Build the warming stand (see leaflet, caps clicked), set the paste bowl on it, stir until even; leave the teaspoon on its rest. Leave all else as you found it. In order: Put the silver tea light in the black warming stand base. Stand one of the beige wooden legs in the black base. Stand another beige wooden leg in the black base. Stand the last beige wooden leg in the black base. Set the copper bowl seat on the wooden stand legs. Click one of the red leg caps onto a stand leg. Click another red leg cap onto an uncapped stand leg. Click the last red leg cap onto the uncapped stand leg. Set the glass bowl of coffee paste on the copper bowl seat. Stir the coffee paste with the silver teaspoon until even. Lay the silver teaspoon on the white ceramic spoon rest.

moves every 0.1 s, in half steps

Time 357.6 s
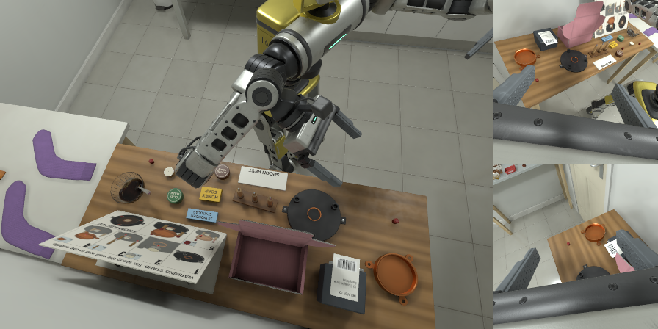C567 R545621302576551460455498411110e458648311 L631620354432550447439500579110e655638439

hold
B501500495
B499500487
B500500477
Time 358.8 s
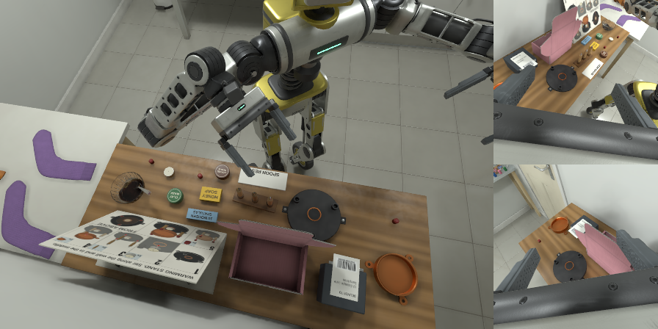C567 R503621305557551435426498433110e429649341 L603620323417550475471500596110e657638396

B500500418
B500500417
B500500418
B500500420
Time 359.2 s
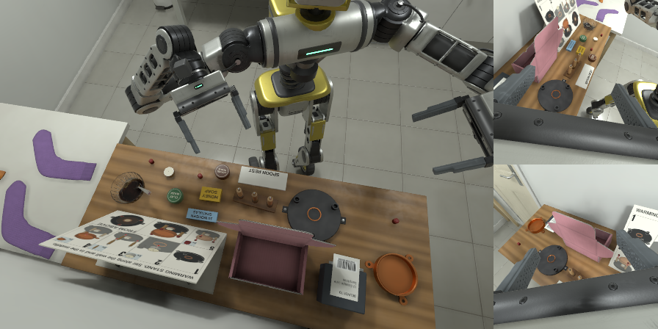C567 R477621316539551423412498453110e414649369 L578620309413550496496500600110e648638366

B500500422
B500500425
B500500430
B500500437
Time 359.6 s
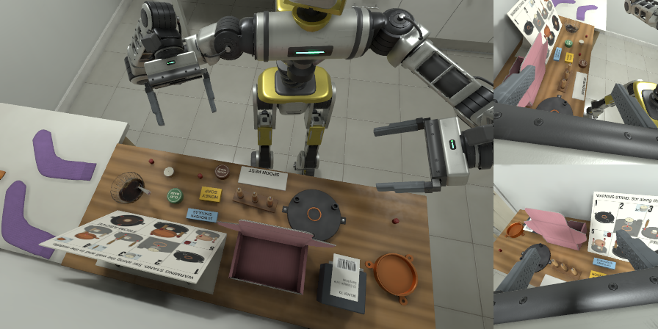C567 R457621331522551417404498474110e407649397 L554620302415550515517500598110e635638342

B500500444
B500500451
B500500460
L502500499 B500500469
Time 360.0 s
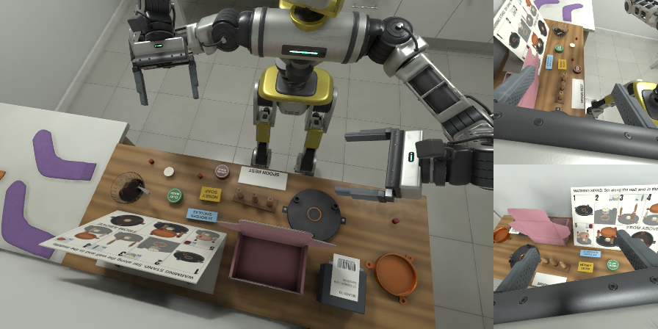C567 R447621342510551415401498487110e405649416 L538620300418550526531500595110e623638328

R502500499 B500500479
B500500489
R500500498 L502500500
R500500498
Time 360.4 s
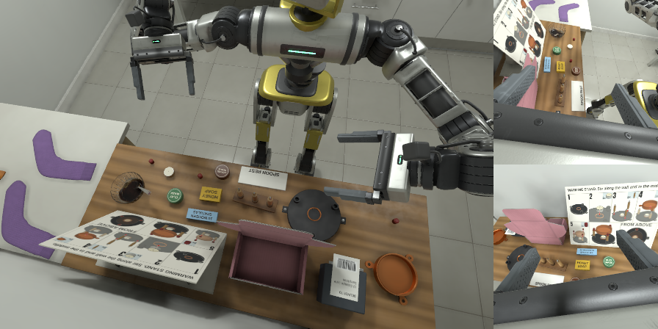C567 R445621345508551414401498490110e406648421 L535620300418550529533500594110e619638325

L502500500
hold
hold
R480502491502502499460 L509506498500492498500
R460510479506506500460 L518516494503484497500
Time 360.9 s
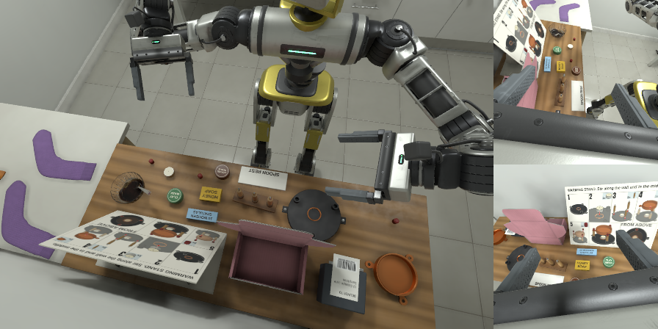C567 R443621344507552415400498490096e406648421 L536621300418550527531500595110e621638326

R443536471513510499461 L532524489505476495500
R436566469515514498500 L541532486506470493500
R439592474517516496500 L546536483504464493500
R451604483519518497500 L545536485506462491500
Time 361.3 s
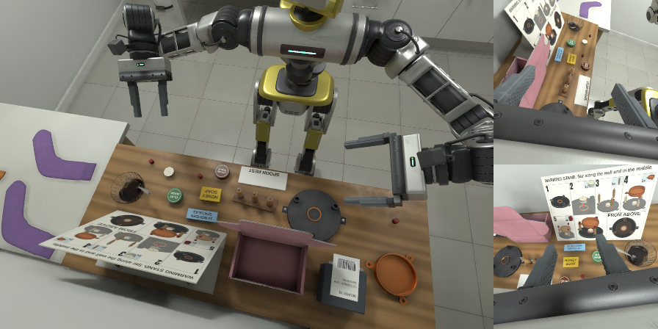C567 R431633338501560420400501499057e408656422 L544627297416553511510496599110e631640333

R461610490519518497500 L547536485506464491500
R468614496519516497500 L550536484506464491500
R475614502519516497500 L550536484506464491500
R480616507519518497500 L549536486506464491500
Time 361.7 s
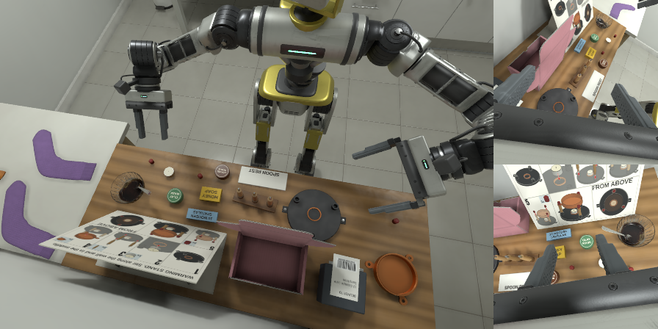C567 R423658337494571430401503512057e414668426 L554635294419558491482491598110e642640343

R483616510519520497500 L549538486506464493500
R484616513521520497500 L550538484504464493500
R477612509522518495500 L550536484506462491500
R468610502522518495500 L551536486506462491500
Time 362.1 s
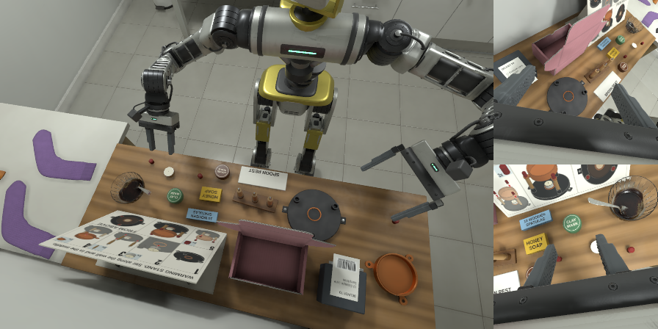C567 R419682339487581443403503526057e420674432 L565643291428564472456489589110e650638353

R462608496522518495500 L551536486506464491500
R462604494521518497500 L551538486506464491500
R469582494517514498500 L551536486506464491500
R476558496511510499500 L553538487506464491500
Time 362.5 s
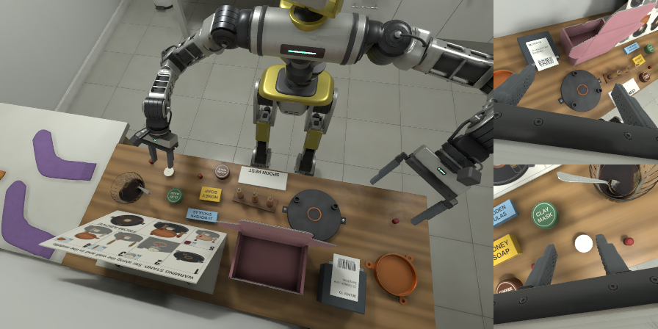C567 R412704338483589458407501538057e420675430 L576650288442569458433489573110e654635361

R488530499504506499500 L555536487506464491500
L552536489506464491500
L552536489504462491500
L552538489504462491500
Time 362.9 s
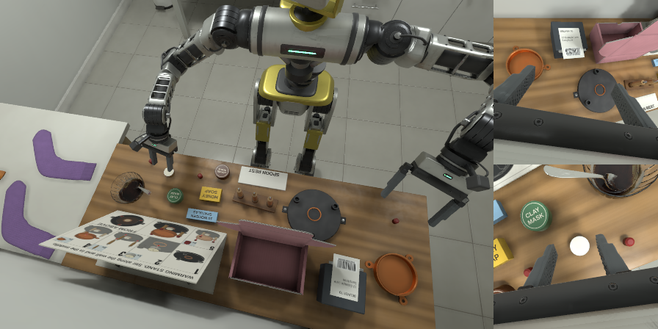C567 R410708338483590460408500540057e421676429 L587658285459574447415491552110e657632367

L554536489506464493500
L554536491506464493500
L554536491506462491500
L554536491506462491500
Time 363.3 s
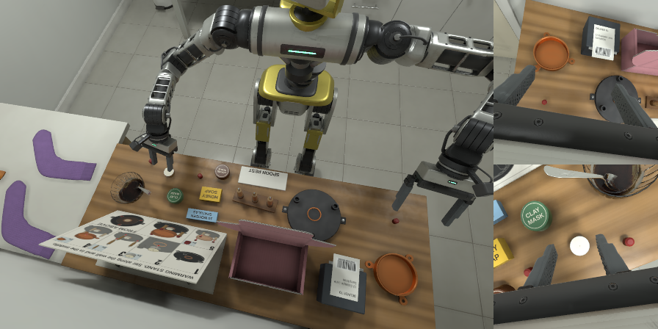C567 R410708338483590460408500540057e421676429 L597665283476578442405494530110e657631369

L554536491506464491500
L551534493506466491500
L541528494504472493500
L528520497503480497500
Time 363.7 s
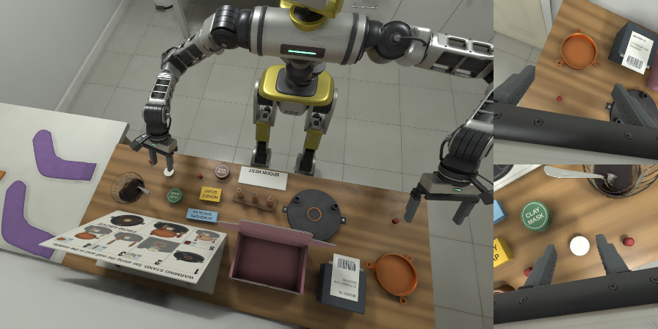C567 R410708338483590460408500540057e421676429 L609673281498581442400499502110e657633368

L515510500502490499500
hold
hold
hold
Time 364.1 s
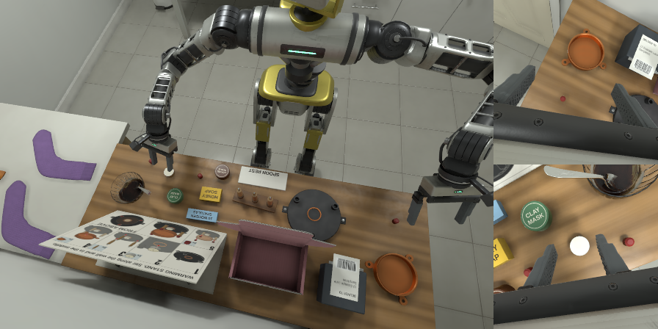C567 R410708338483590460408500540057e421676429 L611674281501582443400500498110e657633368

R498520500
R498540500
R500558500
R500564500
